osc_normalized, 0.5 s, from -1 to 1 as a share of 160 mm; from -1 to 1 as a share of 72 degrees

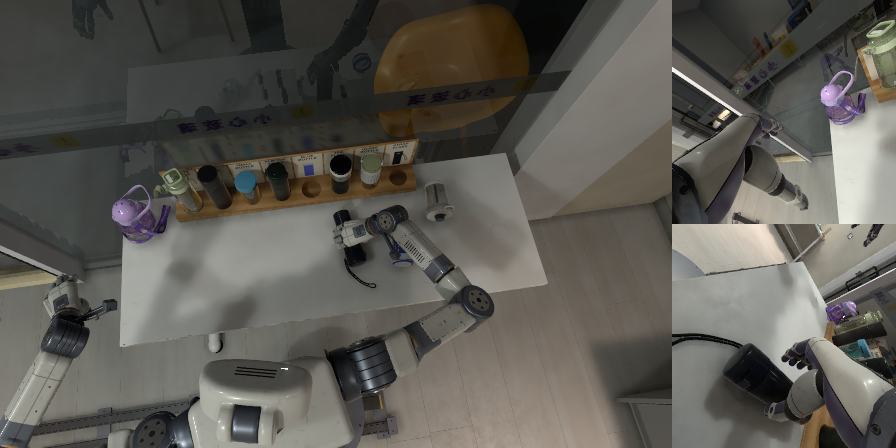R 461 -343 819, 24 -1 -97, 4 100 0, 70, tips 15 6 125, 21 90 126, 4 92 126, -13 93 122, -28 94 107. L 479 400 1050, 20 10 -97, -95 -24 -22, 96, tips 15 12 123, 21 -106 124, 4 -106 125, -13 -107 122, -28 -104 102. Base. Camera 42 -138 2177, 34 -12 -93, -34 -94 0

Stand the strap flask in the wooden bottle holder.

[0.047, -0.002, -0.181, 0.000, 0.000, 0.000, -0.54, 0.001, -0.007, -0.004, 0.000, 0.000, 0.004, 0.000, -0.008, 0.005, 0.000, 0.000, 0.000, 0.000, 0.000, 0.000, 0.000, 0.000, 0.000, 0.000, 0.000, 0.000, -1.00, 0.000, 0.000, 0.000, 0.000, 0.000, 0.000, 0.000, 0.000, 0.000, 0.000, 0.000, 0.000, 0.000, 0.000, 0.000, 0.000, 0.000, 0.000]
